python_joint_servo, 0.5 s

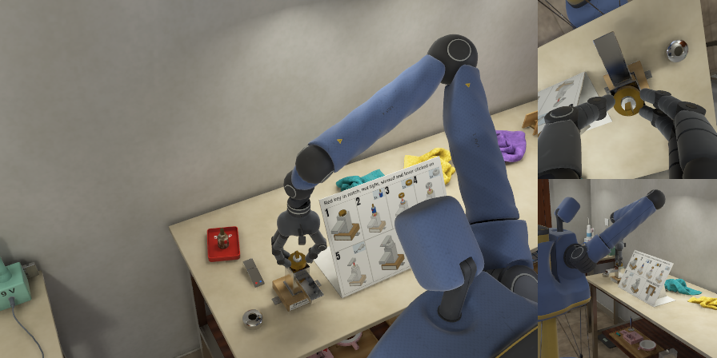R joints 132 23 -111 129 -63 28 139, 537 -15 153, 0 0 -100, 55 84 0, 38, tips 0 -31 176, 15 29 177, -15 30 177. Torso joints 524. Camera -303 623 1316, 64 -42 -64, -56 -83 -2
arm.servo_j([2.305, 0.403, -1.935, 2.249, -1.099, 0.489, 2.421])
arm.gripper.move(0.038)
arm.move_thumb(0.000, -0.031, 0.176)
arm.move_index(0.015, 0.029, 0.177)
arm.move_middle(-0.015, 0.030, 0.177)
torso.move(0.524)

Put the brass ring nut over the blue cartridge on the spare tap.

arm.servo_j([2.313, 0.397, -1.947, 2.247, -1.088, 0.490, 2.216])
arm.gripper.move(0.050)
arm.move_thumb(0.000, -0.038, 0.176)
arm.move_index(0.015, 0.037, 0.178)
arm.move_middle(-0.015, 0.037, 0.178)
